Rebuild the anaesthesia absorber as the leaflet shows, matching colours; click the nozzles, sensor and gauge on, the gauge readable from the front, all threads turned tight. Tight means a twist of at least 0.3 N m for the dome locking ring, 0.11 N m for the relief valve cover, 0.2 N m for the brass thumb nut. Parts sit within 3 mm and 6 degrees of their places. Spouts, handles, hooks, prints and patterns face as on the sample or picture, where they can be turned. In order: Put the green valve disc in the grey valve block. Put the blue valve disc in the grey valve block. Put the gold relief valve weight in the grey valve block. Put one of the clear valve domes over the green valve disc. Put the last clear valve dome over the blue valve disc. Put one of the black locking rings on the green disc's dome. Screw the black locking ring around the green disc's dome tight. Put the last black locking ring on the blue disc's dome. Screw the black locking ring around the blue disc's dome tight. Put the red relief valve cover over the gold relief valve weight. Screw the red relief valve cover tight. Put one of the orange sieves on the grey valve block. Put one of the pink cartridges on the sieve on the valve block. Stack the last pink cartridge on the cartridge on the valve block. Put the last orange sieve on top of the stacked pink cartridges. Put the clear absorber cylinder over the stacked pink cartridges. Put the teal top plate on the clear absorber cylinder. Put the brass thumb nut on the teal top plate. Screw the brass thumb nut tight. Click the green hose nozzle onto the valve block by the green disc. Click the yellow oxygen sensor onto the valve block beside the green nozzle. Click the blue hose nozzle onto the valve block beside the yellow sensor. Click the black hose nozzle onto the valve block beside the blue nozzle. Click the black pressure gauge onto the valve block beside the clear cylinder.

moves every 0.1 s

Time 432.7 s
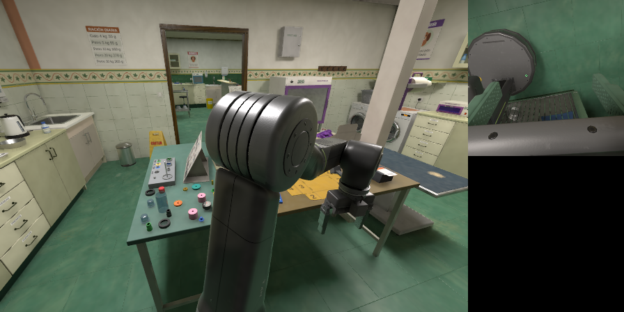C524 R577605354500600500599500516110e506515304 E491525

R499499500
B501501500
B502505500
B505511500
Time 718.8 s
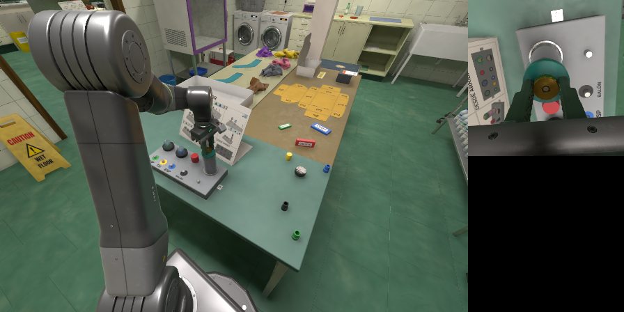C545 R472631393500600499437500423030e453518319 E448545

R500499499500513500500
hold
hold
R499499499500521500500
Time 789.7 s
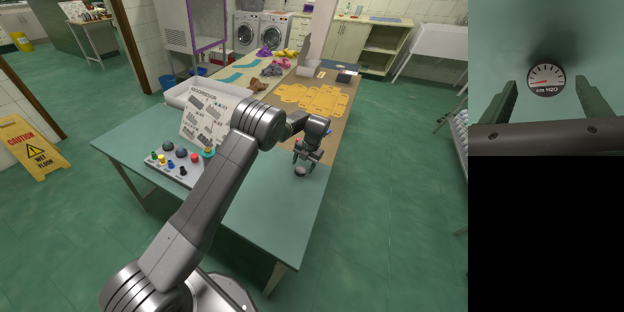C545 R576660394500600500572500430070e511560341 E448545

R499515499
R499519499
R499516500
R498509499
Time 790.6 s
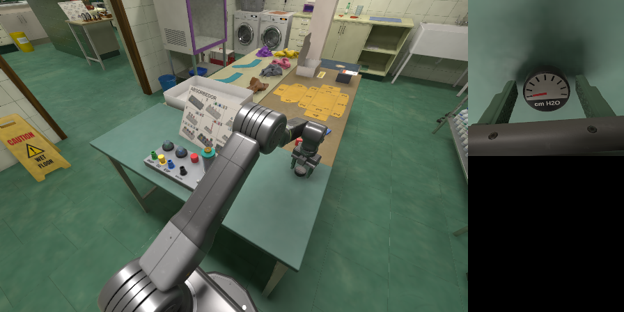C545 R575668394500600500572500430070e512564342 E448545

hold
hold
R499499500500500500460
R499499500500500500490
R499499500500500500490
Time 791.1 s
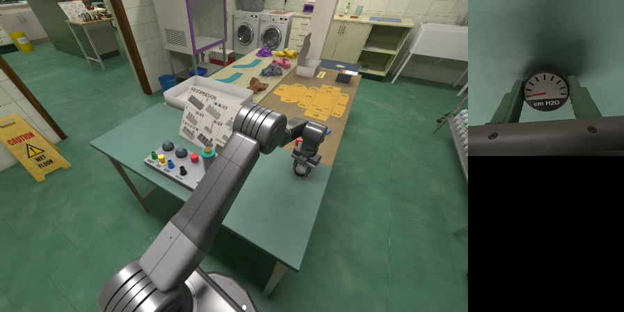C545 R575668394500600500572500430051e512564342 E448545

R499499500500500499490
hold
hold
R499499499
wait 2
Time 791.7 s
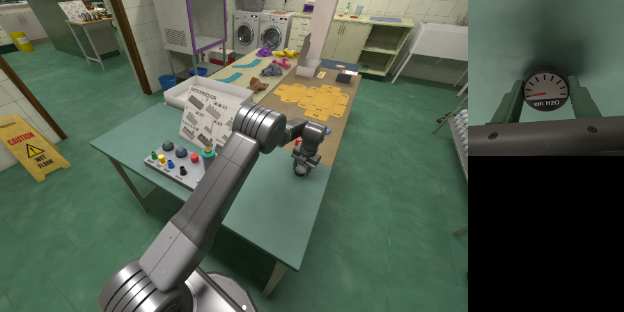C545 R575668394500600500572500430051e512564342 E448545

R497492498
R493484496
R482479489
R471479482500498500500
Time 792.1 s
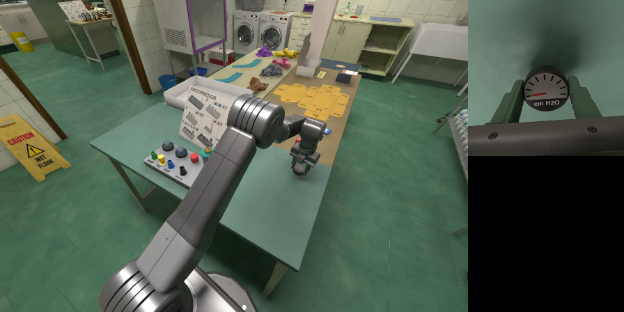C545 R570662391501600500572500431051e509558340 E448545

R461482477500497500500
R456486475499497501500
R453489475499498501500
R452490477500497500500
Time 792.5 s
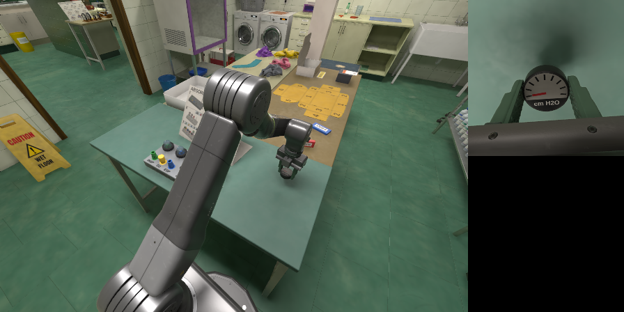C545 R555657382500600500574500433051e499542333 E448545

R450489479500497500500
R450489481500497500500
R450489484
R449489486500498501500
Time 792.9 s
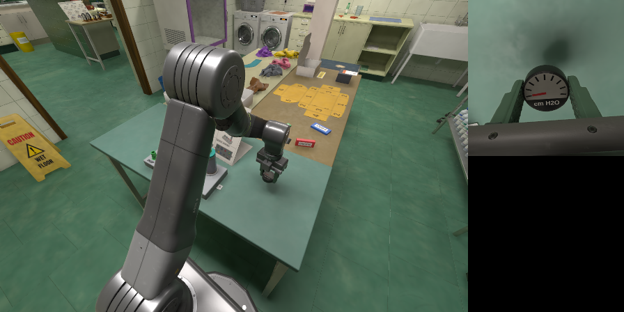C545 R531652374501600500577500436051e486529326 E448545

R448489488500497501500
R448490490499497500500
R447490493499497500500
R447489495500497501500
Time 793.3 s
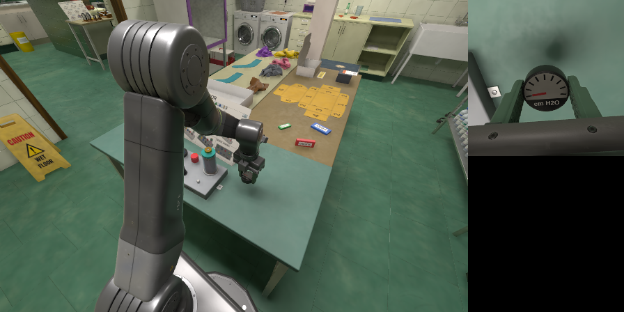C545 R512648370501600500580499440051e473521320 E448545

R447489497500497501500
R447490499500497500500
R447491502500497500500
R447493504500497501500
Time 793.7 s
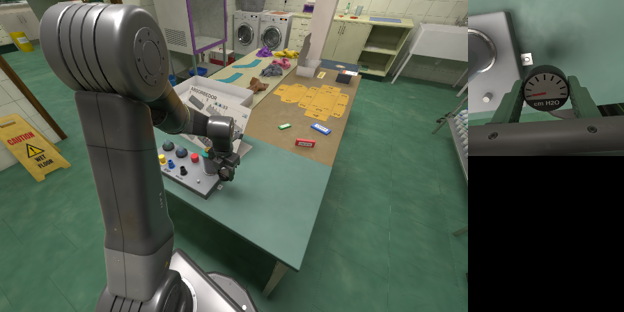C545 R486644370501600500583499444051e461516315 E448545

R447497506500497501500
R449502508
R453510509500498500500
R460517509500497501500
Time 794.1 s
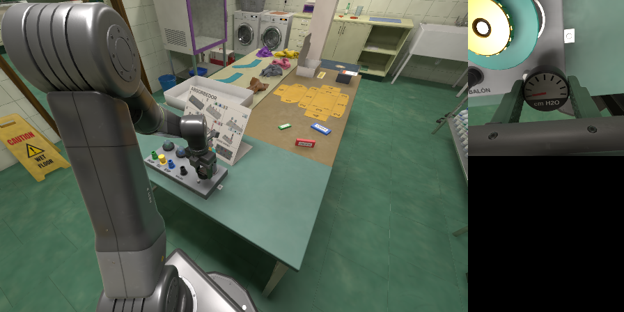C545 R468645374501600500584499446051e452516315 E448545

R473518507
R484515503
R493508501501499500500
R498502499
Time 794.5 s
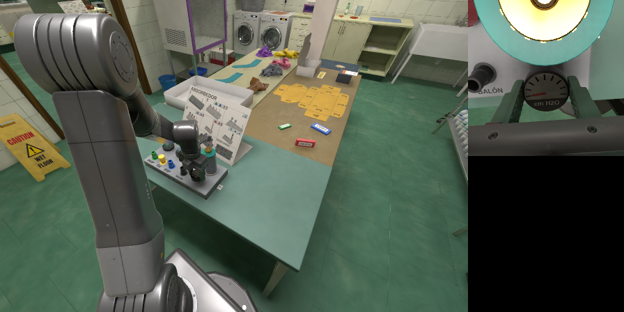C545 R459652376500600500586500448051e448519321 E448545

R500499499500500500500
hold
hold
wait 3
R501499498
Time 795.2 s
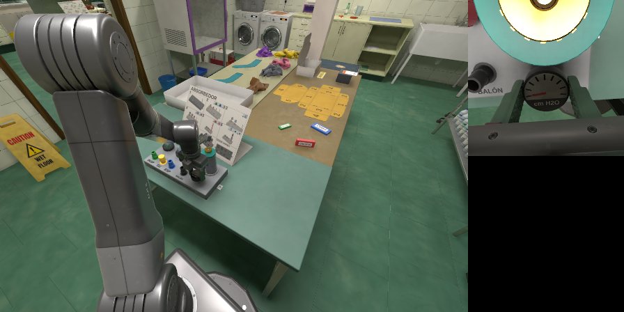C545 R460652376500600500585500448051e448519321 E448545

hold
hold
hold
R499503500
R499506500501500500500
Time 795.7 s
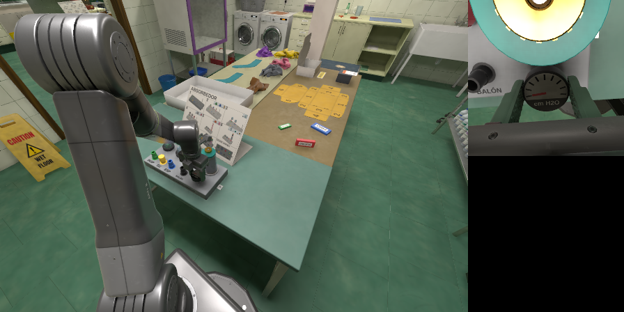C545 R460652375500600500585500448051e448520321 E448545

R499507500
R500505499
R500503499
hold
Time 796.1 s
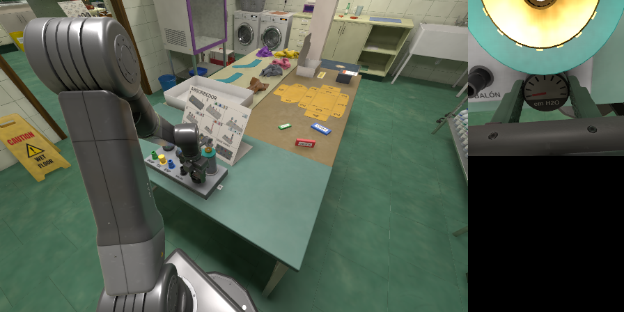C545 R460655376500600500585500448051e448521323 E448545

hold
hold
R500502499
R500506499
R500508499
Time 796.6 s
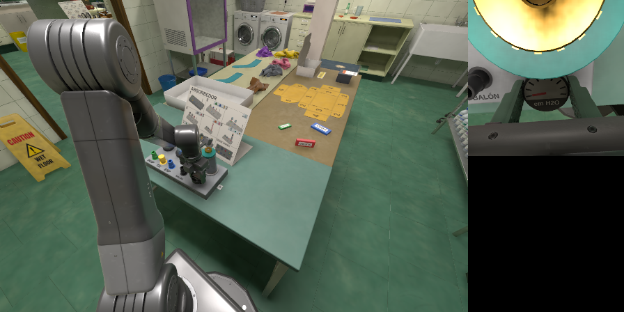C545 R460656376500600500585500448051e448521324 E448545

R500508498
R500508498
R500511499
R500515499
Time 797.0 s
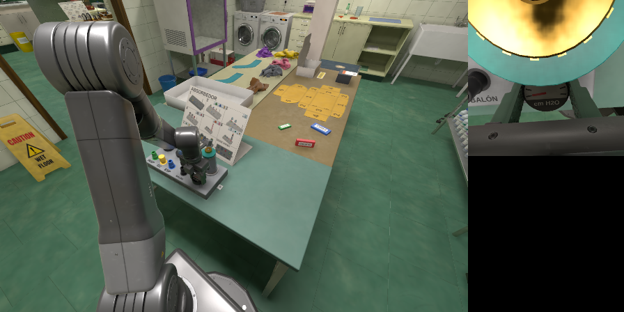C544 R460658376500600501585500448051e447522326 E448545

R500518498
R500517498
hold
hold
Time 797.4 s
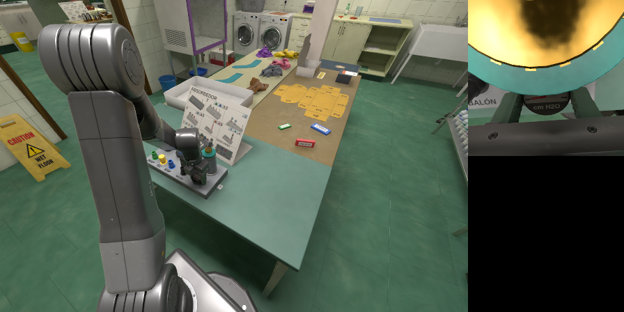C544 R460659376500600501586501448051e447523327 E448545

R500509498
R500505498
R500502498
R500499498499500500511
R499498498
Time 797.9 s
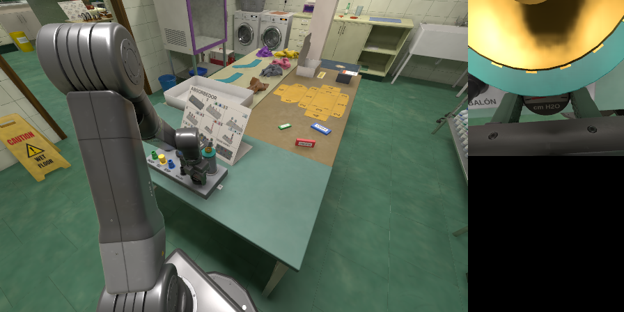C545 R460659376500600500585500448051e447523326 E448545

hold
hold
R500498499
R500493499
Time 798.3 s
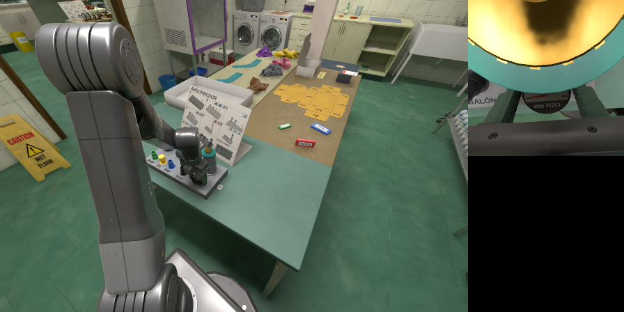C545 R460658375500600500585500448062e447522326 E448545

R500487499
R500483499
R500484499
R500490499
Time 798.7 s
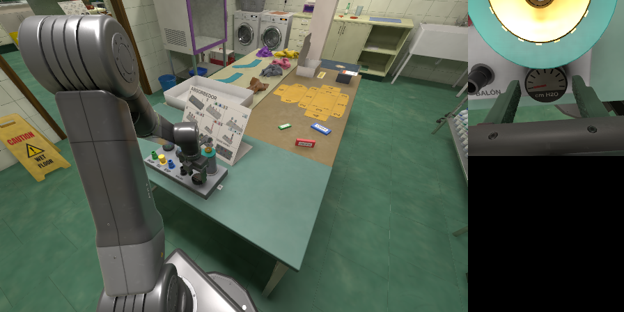C545 R460652376500600500585500448062e448519321 E448545

R500497499
hold
hold
R500499499500500500473
hold
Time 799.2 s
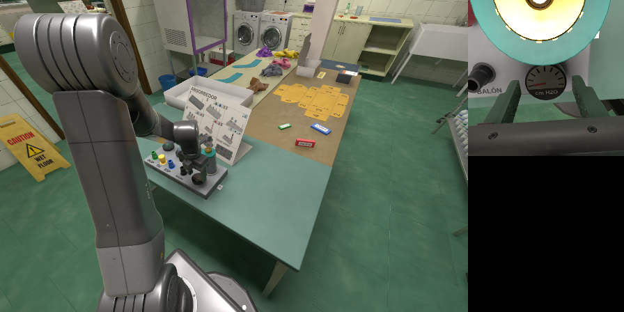C545 R460652375500600500585500448062e448519321 E448545

hold
hold
R499500499
hold
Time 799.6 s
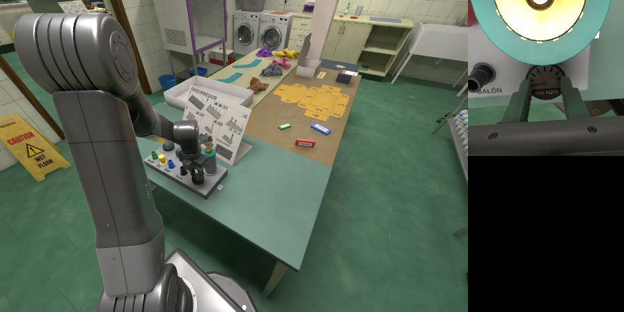C545 R460652375500600500585500448035e448519321 E448545

hold
hold
R500503499
R500507499
R500509499
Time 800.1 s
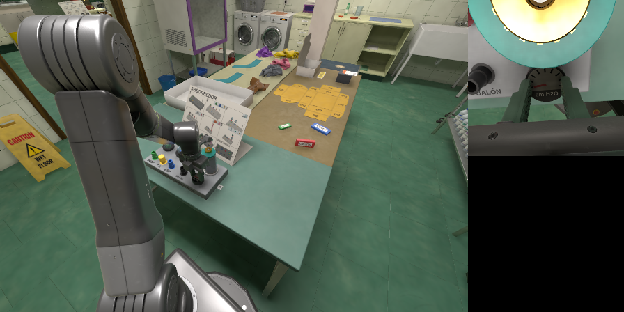C544 R460653376500600500586500448035e448520322 E448545

R500511499
R500515499
R500519499
hold
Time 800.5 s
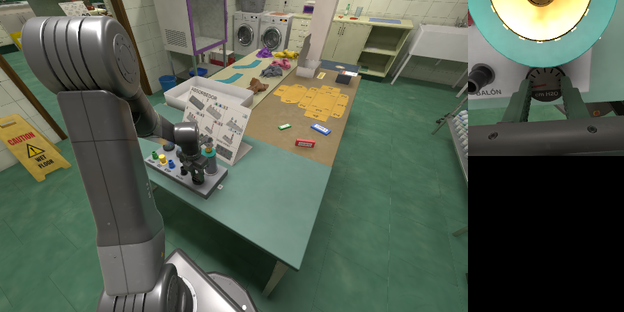C544 R460653377500600501586500448034e448520323 E448545

R500519499
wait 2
R500513499
R500507499
R500501499
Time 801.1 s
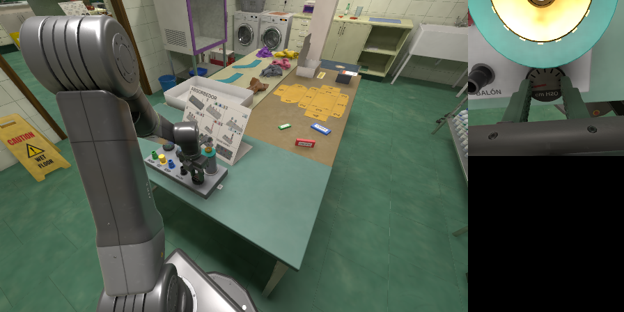C544 R460653376500600500586500448034e448520322 E448545

R500496499500500500527
R500494499
hold
hold
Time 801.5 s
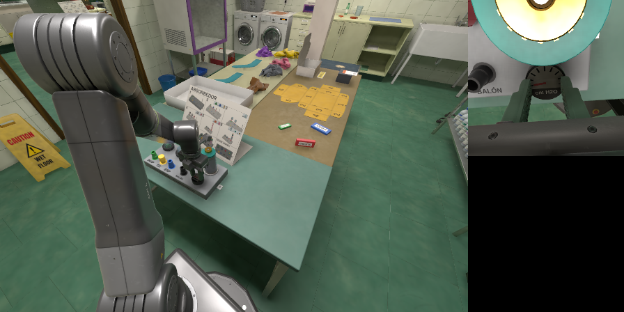C545 R460652376500600500586500448035e448519321 E448545

hold
hold
hold
hold
R500505499
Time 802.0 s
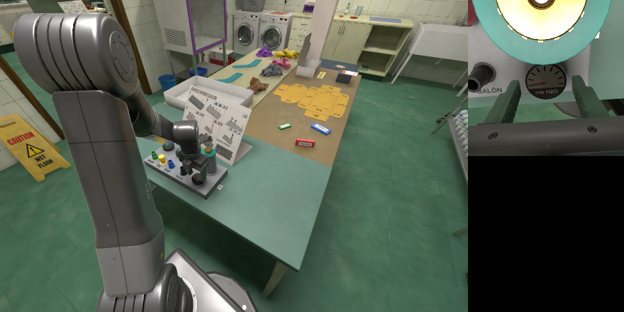C545 R460652375500600500586500448061e448519321 E448545

R500511499
R500514499
R500513499
R500508499
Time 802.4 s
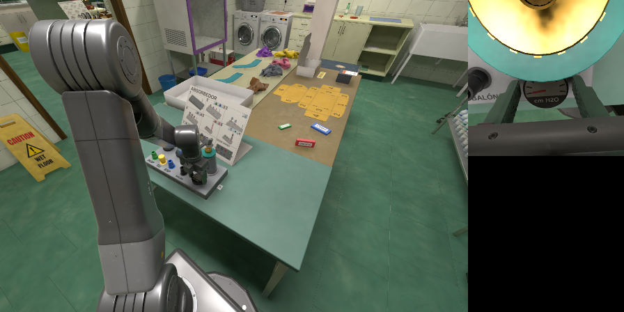C545 R460657376500600500586500448061e448522325 E448545

hold
hold
R499499499500500500460
R499499499500500500460
R500499499500500500460
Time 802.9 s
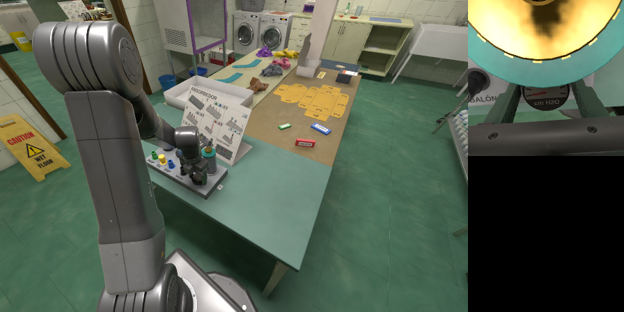C545 R460658375500600500586500448061e447522325 E448545

hold
R500500499500500500490
R500500499500500500490
R500500499500500500490
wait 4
R500499499
R500498499
hold
hold
R500498499500500500516
hold
hold
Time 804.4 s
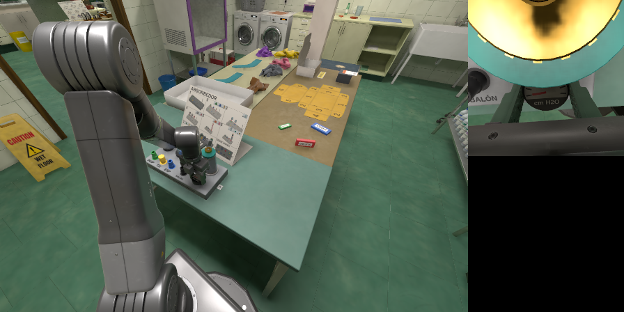C545 R460657375500600500586500448051e447522325 E448545

hold
hold
R500499499
R500495499
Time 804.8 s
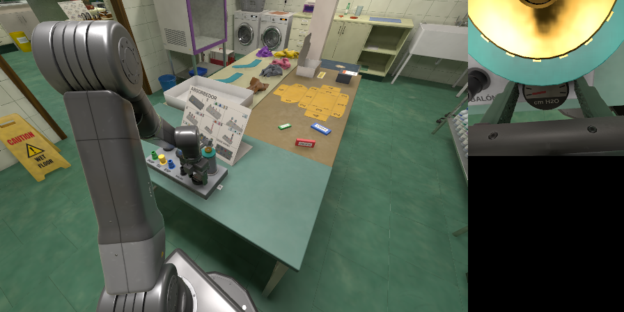C545 R460657375500600500586500448067e447522325 E448545

R500488499
R498477496
R496466492
R493460485501500500540
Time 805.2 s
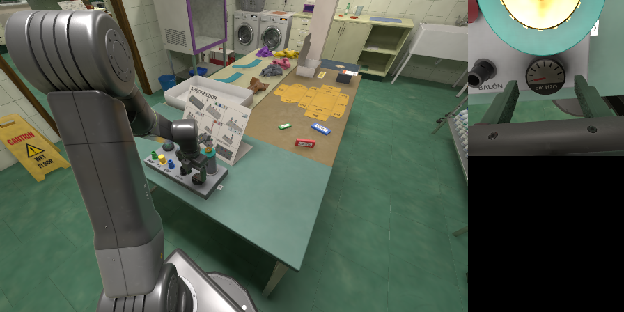C545 R459650375500600500586500448067e448517317 E448545

R489458477500500500540
R487459473500500500540
R487463473500500500540
R489470477500501500540
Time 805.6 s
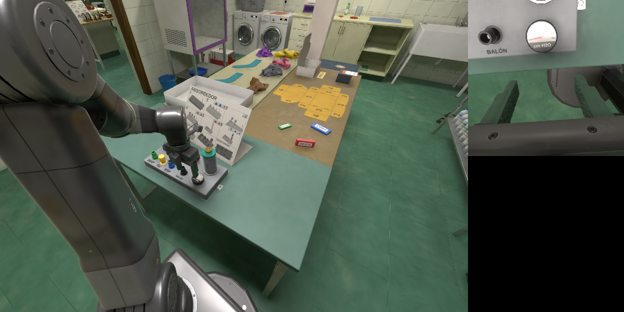C545 R454631364500600501586500448067e448509296 E448545

R492478484499500500540
R495487490499500500540
R497495496500500500540
R499499499500500500524
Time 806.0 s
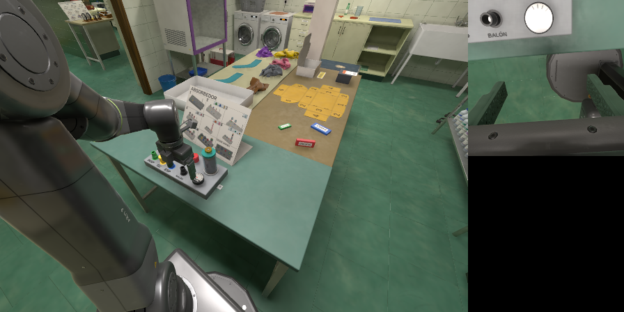C544 R452624360500600500585500448106e448507288 E448545

hold
hold
hold
hold
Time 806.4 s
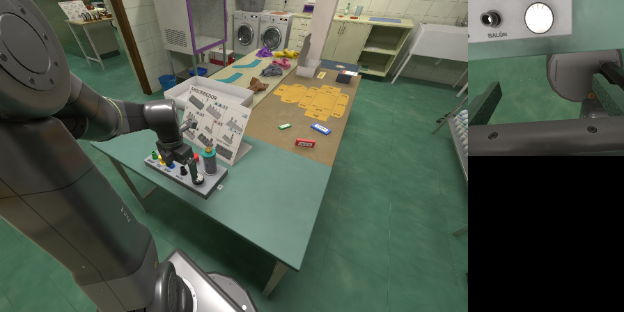C545 R452625360500600500585500448110e448507288 E448545

hold
hold
hold
hold
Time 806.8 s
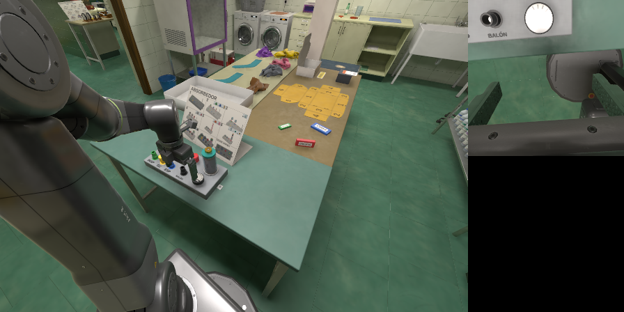C545 R452625360500600500585500448110e448507288 E448545

hold
hold
hold
hold
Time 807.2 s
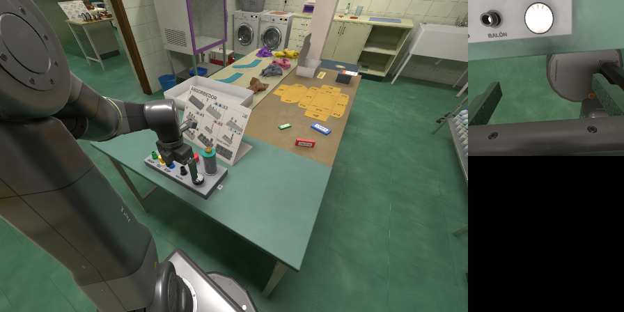C545 R452625360500600500585500448110e448507288 E448545

done
